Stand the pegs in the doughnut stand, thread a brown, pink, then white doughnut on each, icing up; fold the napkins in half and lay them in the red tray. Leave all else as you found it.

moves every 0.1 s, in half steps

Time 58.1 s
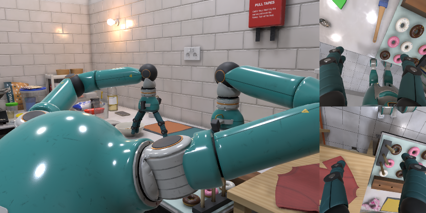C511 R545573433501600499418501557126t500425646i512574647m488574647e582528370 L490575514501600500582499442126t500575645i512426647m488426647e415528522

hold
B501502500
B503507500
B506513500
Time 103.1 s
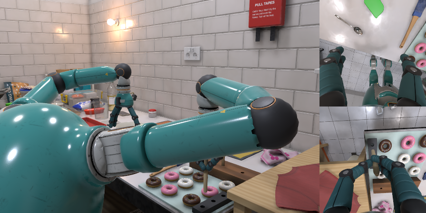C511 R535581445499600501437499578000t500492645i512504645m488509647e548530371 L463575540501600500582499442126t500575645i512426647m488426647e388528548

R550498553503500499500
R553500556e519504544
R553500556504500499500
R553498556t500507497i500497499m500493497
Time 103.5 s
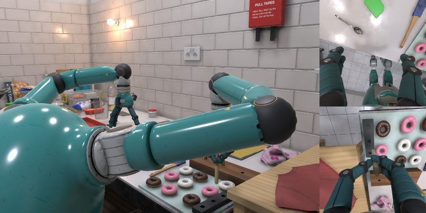C511 R547581458499600503437498578000t500492645i512504645m488509647e552531381 L463575540501600500582500442126t500575645i512426647m488426647e388528548

R554502554503500499500i500496499m500492497
R553502556503500499500t500508497
R552502558504500499500t500505498i500498500m500494498
R552500558t500506497i500498499
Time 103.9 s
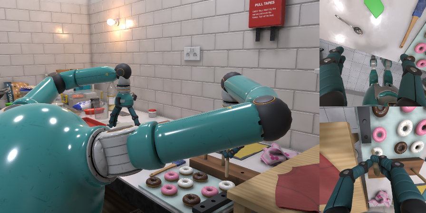C511 R558582470499600504437496578000t500493645i512503645m488509647e555533392 L463575540501600500582500442126t500575645i512426647m488426647e388528548

R553500556503500499500i500497499m500493497
R550500553503500499500t500507496m500492496
R549500550504500499500e503502547
R543500546t500508497m500492497
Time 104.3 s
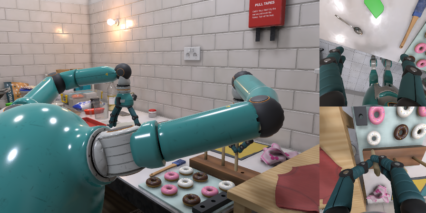C511 R569582481499600506437494578000t500493644i512503645m488509646e557535403 L463575540501600500582500442126t500575645i512426647m488426647e388528548

R539502541i500497498
R531510534t500506498i500498499
R525514527503500499500t500504498i500499500m500494498
R517516518i500499500
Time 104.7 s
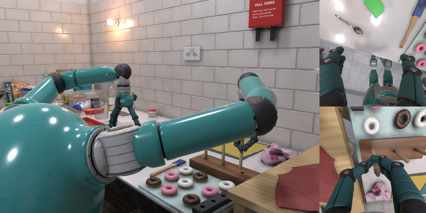C511 R575584488499600507437494578000t500493645i512503645m488509647e557536412 L463575540501600500582500442126t500575645i512426647m488426647e388528548

R513516513m500493498
R508514509501500498500t500505498
R504508506
hold
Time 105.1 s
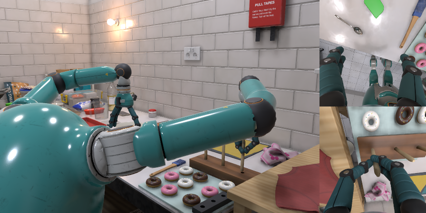C511 R577586489500600507437494578000t500493645i512503645m488509647e557538414 L463575540501600500582499442126t500575645i512426647m488426647e388528548

hold
R500500500
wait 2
R500502500501500498500
R501502498503500499500
R501502498503500499500
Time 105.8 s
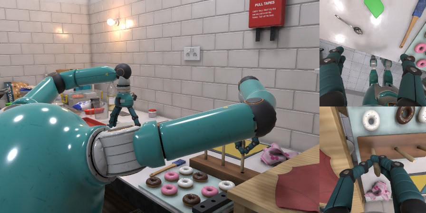C511 R577587489500600508437494577000t500493645i512503645m488509647e557538413 L463575540501600500582499442126t500575645i512426647m488426647e388528548

R501502498503500497500
R498504499503500497500
R498504499505500497500
hold
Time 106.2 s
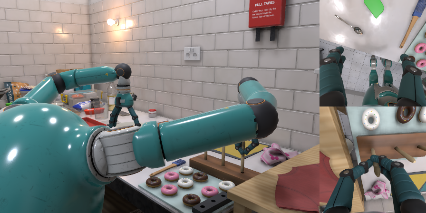C511 R577587489502599511437493577000t500493645i512503645m488509647e557538411 L463575540501600500582499442126t500575645i512426647m488426647e388528548

R501502498503502497500
hold
R500500500503500499500
R500500500
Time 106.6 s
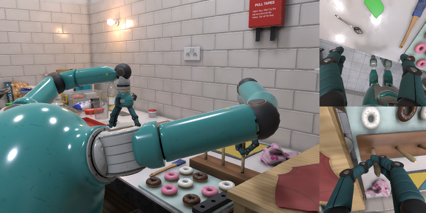C511 R577587489504599513437493578000t500493645i512503645m488509647e557538409 L463575540501600500582499442126t500575645i512426647m488426647e388528548

hold
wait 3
R500502500
R500506500
R500508500
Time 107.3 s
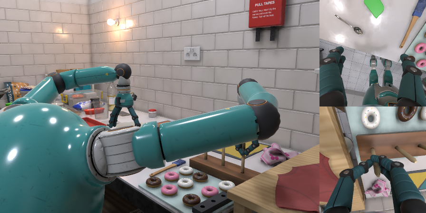C511 R577588489504599513437492577000t500493645i512503645m488509647e557538409 L463575540501600500582499442126t500575645i512426647m488426647e388528548

R500508500
R500510500
R500512500
R500512500
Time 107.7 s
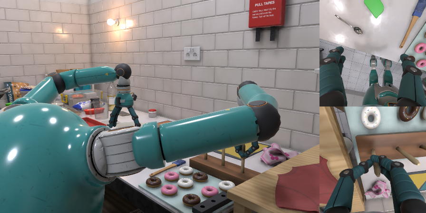C511 R577590489504599513437492577000t500493645i512503645m488509647e558539409 L463575540501600500582499442126t500575645i512426647m488426647e388528548

R500510500
R500510500
R500510500
R500512500
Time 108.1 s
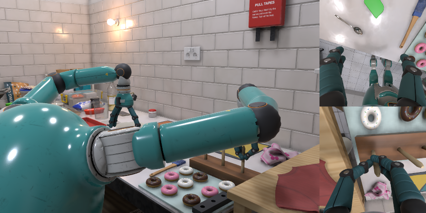C511 R577592489504599513437492577000t500493645i512503645m488509647e558540409 L463575540501600500582499442126t500575645i512426647m488426647e388528548

R500512500
R500510500
R500508500
R500508500
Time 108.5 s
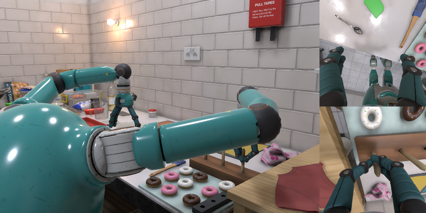C511 R577595489504599513437492577000t500493645i512503645m488509647e558540409 L463575540501600500582499442126t500575645i512426647m488426647e388528548

R500508500
R500508500t500506498i500497499m500492497
R500508500t500507497
R500508500i500496498m500492496
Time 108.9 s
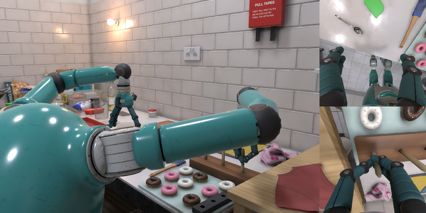C511 R577595489504599513437492577000t500495644i512502645m488507647e558541408 L463575540501600500582499442126t500575645i512426647m488426647e388528548

Rt500507497
Rm500492497
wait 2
Rt500504498i500499500m500496498
Rt500493500i500509501m500506499
Rt500482501i500519502m500518500
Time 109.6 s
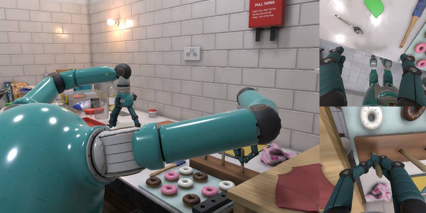C511 R577596489504599513437492577000t500494644i512503645m488507646e558541408 L462575540501600500582499442126t500575645i512426647m488426647e388528548

Rt500479501i500524502m500516500
Rt500483501i500524502m500520501
Ri500522501m500519501
Ri500520501m500517501
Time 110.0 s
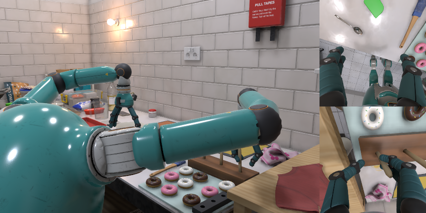C511 R577596489504599513437493578037t500472645i512526645m488527646e558541408 L463575540501600500582499442126t500575645i512426647m488426647e388528548

Rt500498500i500516501m500513501
hold
Ri500508501
Ri500504501m500504500
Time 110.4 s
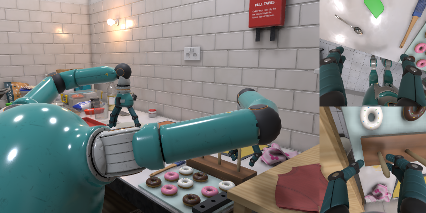C511 R577596489504599513437492577049t500471645i512538646m488536647e558541409 L463575540501600500582499442126t500575645i512426647m488426647e388528548

Ri500495501m500496500
Ri500491500m500493500
R500498500i500491500m500493500
R500492500m500495500
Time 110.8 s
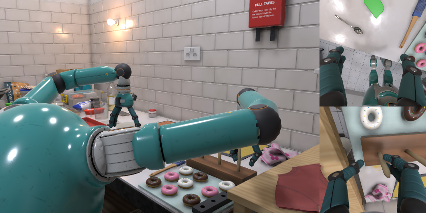C511 R577596489504599513437492577042t500471645i512530647m488530647e558541409 L463575540501600500582499442126t500575645i512426647m488426647e388528548

R500484500i500497500e498490499
R500474500e497486501
R501468498e497486501
R500462500
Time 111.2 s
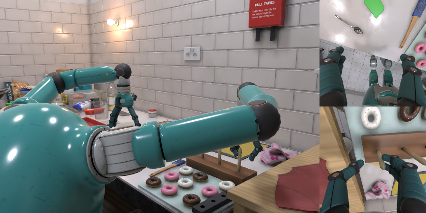C511 R577590489504599513437492577040t500471645i512528647m488528647e558539409 L463575540501600500582499442126t500575645i512426647m488426647e388528548

R502458501
R500458500
R500466500
R500482500
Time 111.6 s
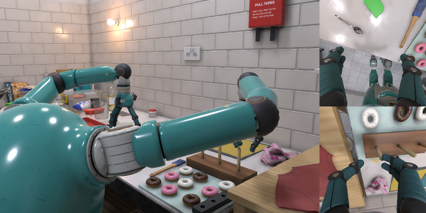C511 R577582489504599513437492578040t500471645i512528647m488528647e557536410 L463575540501600500582499442126t500575645i512426647m488426647e388528548

R500494500
hold
hold
R498484499t500498500i500502500m500502500
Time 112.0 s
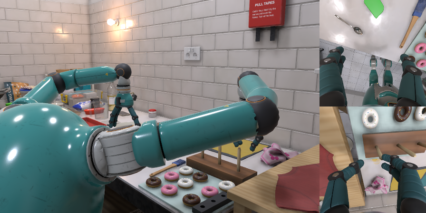C511 R577581489504599513437492578040t500471645i512528647m488528647e557536410 L463575540501600500582499442126t500575645i512426647m488426647e388528548

R492472499498498499500t500490500i500510500m500510500
R471476499496492501500t500483500i500516500m500517500
R449490500494484500500t500486500i500514500m500514500
R435498499491480501500
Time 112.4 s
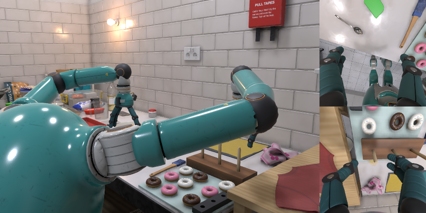C511 R569577489503599510431495572070t500456645i512543647m488543647e557534410 L463575540501600500582499442126t500575645i512426647m488426647e388528548

R424500500489478502500
R413502500489476502500e496490518
R408504498489474502500e496490520
R404512497491474503500e497494516
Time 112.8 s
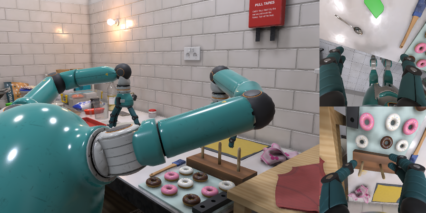C511 R550578488501600502419500559073t500454645i512545647m488544647e556533413 L463575540501600500582499442126t500575645i512426647m488426647e388528548

R406520498495474503500
R406526498497474501500
R406532498497474501500
R406534498499474502500
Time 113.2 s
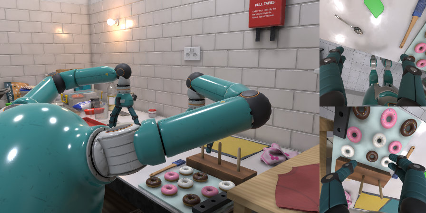C511 R530584488500600500409500542073t500454645i512545647m488545647e555534418 L463575540501600500582499442126t500575645i512426647m488426647e388528548

R408534498500474500500
R408534497500474500500
R406534498499474502500e492508544
R408534498499476502500e488506549
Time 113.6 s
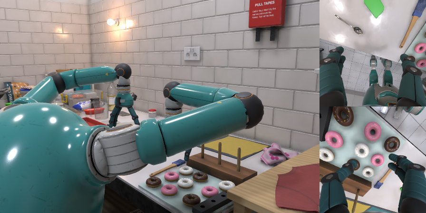C511 R510591488500600500403500524073t500454645i512545647m488545647e554536426 L463575540501600500582499442126t500575645i512426647m488426647e388528548

R411534500499476502500e484506554
R425536498500478500500e485514550
R444540498500482500500e488520540
R465548499499490502500e492528529
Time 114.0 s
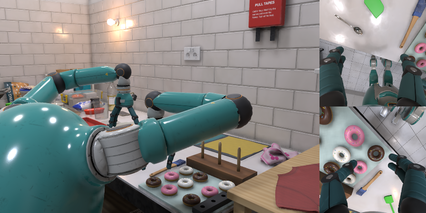C511 R495600487500600500400500509073t500454645i512545647m488545647e551539437 L463575540501600500582499442126t500575645i512426647m488426647e388528548

R481550500e499524516
R494550500
R497544501
R500536500
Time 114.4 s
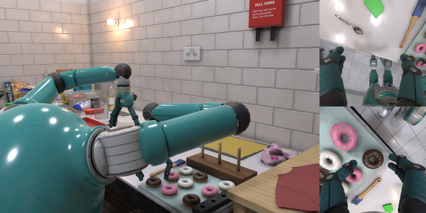C511 R493610487500600500400500509073t500454645i512545647m488545647e550544439 L463575540501600500582499442126t500575645i512426647m488426647e388528548

R500528500
R500520500
R500512500
hold
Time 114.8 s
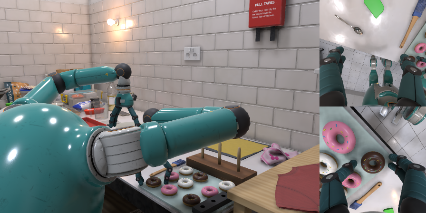C511 R493614487500600500400500509073t500454645i512545647m488545647e551547440 L463575540501600500582499442126t500575645i512426647m488426647e388528548

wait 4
Rt500509500i500492500m500492500
Rt500512500i500488500m500488500
Rt500512500i500488500m500488500
Rt500502500i500498500m500498500
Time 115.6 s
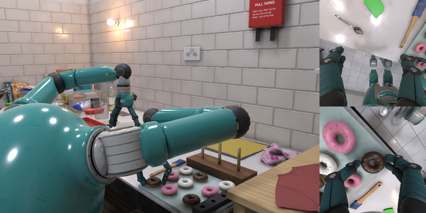C511 R493614487500600500400500509053t500464645i512535647m488535647e551547440 L463575540501600500582499442126t500575645i512426647m488426647e388528548

Rt500505499i500497499m500496499
Rt500508499i500495499m500494499
Rt500509499i500494499m500493499
Rt500509499i500493499m500492499
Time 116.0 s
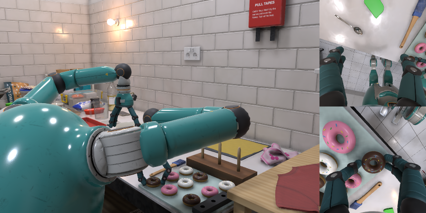C511 R493614487500600500400500509049t500467645i512533646m488534646e551547440 L463575540501600500582499442126t500575645i512426647m488426647e388528548

Ri500493499m500491499
Rt500509498i500493499
hold
R500498500
R500494500
R500486500
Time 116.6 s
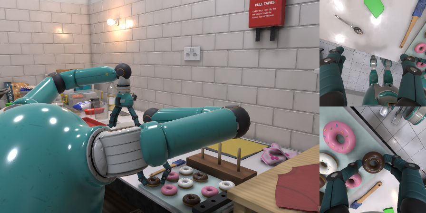C511 R493613487500600500400500509047t500468645i512531646m488532646e551547440 L463575540501600500582499442126t500575645i512426647m488426647e388528548

R500478500
R500468500
R501460498
R504454501t500508499i500494499m500492499
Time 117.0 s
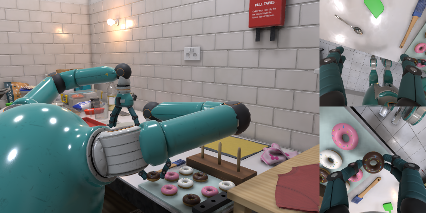C511 R493607487500600500400500509045t500469645i512531646m488532646e551543439 L463575540501600500582499442126t500575645i512426647m488426647e388528548

R508450507
R521452518
R537456529
R550460540e497480495
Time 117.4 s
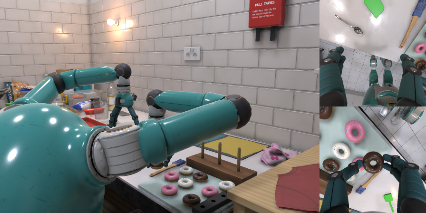C511 R498596491500600500400500509044t500469645i512530646m488531647e550539437 L463575540501600500582499442126t500575645i512426647m488426647e388528548

R555460548e496480499
R559460550
R561462550
R561464550
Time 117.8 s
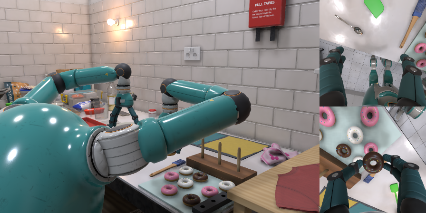C511 R511588501499600499400499509044t500469645i512530646m488531647e550536438 L463575540501600500582499442126t500575645i512426647m488426647e388528548

R559462550503500499500
R559464550
R561468550t500509498i500494499m500492499
R563476551e482488528
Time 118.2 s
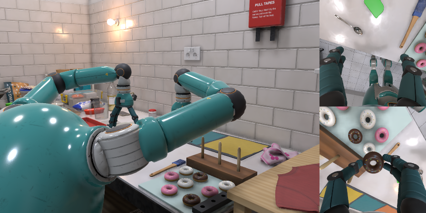C511 R524580512499600500400499509044t500469645i512530646m488531647e547535442 L463575540501600500582500442126t500575645i512426647m488426647e388528548

R559488550
R556496546
R551504543
R547506537
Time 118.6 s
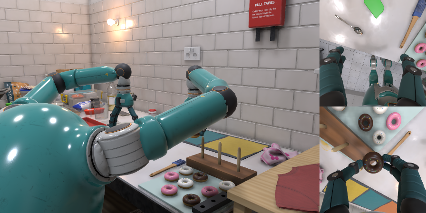C511 R536579522499600500400499509043t500469645i512529646m488530647e543535449 L463575540501600500582500442126t500575645i512426647m488426647e388528548

R538506530
R532506525
R525504521
R518504515
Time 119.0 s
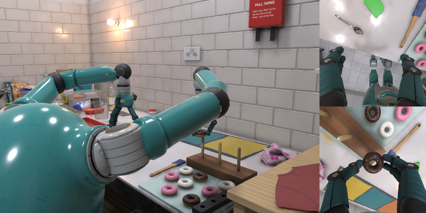C511 R543580528499600500400499509043t500470645i512529646m488530647e539536454 L463575540501600500582500442126t500575645i512426647m488426647e388528548

R512502508
R506502506
R503500503
hold
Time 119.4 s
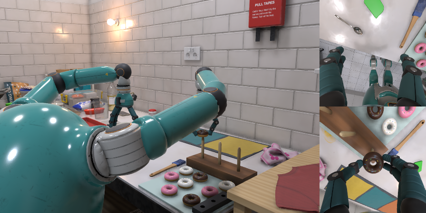C511 R545580529500600500400500509043t500470645i512529646m488530647e538536456 L463575540501600500582499442126t500575645i512426647m488426647e388528548

hold
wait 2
R500502500t500504499i500497500m500496499
R501504498t500499500i500499500m500499500
R503508499i500501500m500501500
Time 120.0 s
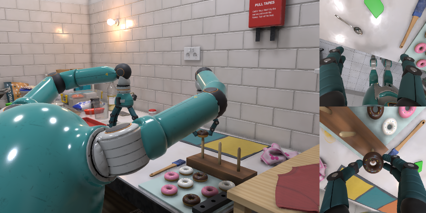C511 R545581529500600500400500509045t500468645i512530646m488531647e538536456 L463575540501600500582499442126t500575645i512426647m488426647e388528548

R503510499t500499500i500501500m500501500
R502514501
R502516501
R502520501t500501500
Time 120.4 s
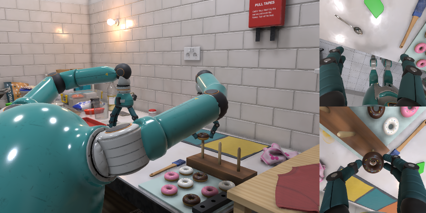C511 R545584529500600500400500509047t500467645i512531646m488532647e539538455 L463575540501600500582499442126t500575645i512426647m488426647e388528548

R500522500
R500524500t500502500
R500522500e505504497
R500522500
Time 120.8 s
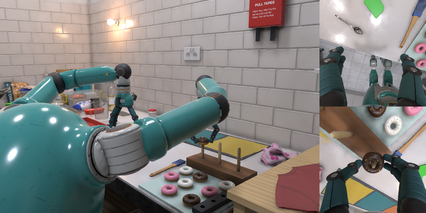C511 R545589529500600500400500509048t500467646i512531647m488533647e540540455 L463575540501600500582499442126t500575645i512426647m488426647e388528548

R500520500i500499499
R501520498t500503499
R502514501
R500508500m500498500
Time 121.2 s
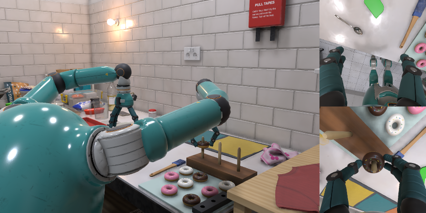C511 R546593529500600500400500509048t500467645i512532646m488533647e540541454 L463575540501600500582499442126t500575645i512426647m488426647e388528548

hold
R500500500i500498500
hold
Rm500497499
R500502500t500503499i500497500
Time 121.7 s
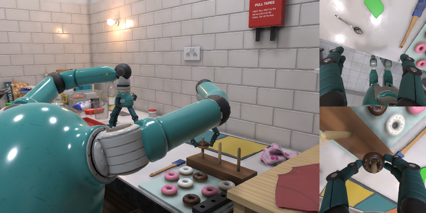C511 R546593529500600500400500509048t500467645i512532646m488533647e540542454 L463575540501600500582499442126t500575645i512426647m488426647e388528548

R500508500
R500516500t500504500m500497500
R500520500
R500522500i500497500
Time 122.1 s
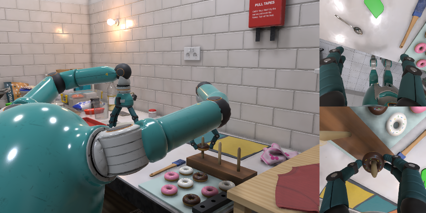C511 R546596529500600500400500509047t500468645i512531646m488533647e541543454 L463575540501600500582499442126t500575645i512426647m488426647e388528548

R500524500m500496500
R500526500m500496499
R500524500t500504499
R499520502i500497499
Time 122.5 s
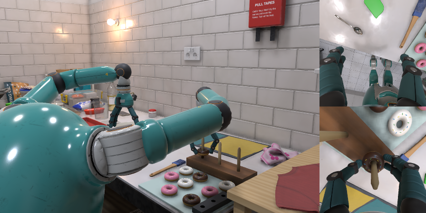C511 R546601529500600500400500509047t500468646i512531647m488532647e541546454 L463575540501600500582499442126t500575645i512426647m488426647e388528548

R499516502
R500514500i500497499
R501510498
R501506498
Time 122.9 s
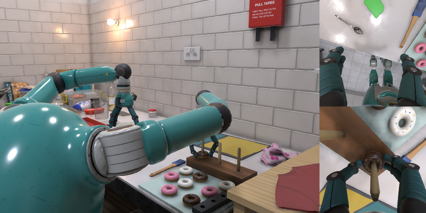C511 R545604529500600500400500509046t500468645i512531646m488532647e542548454 L463575540501600500582499442126t500575645i512426647m488426647e388528548

R500502500m500496500
hold
hold
Rt500505499
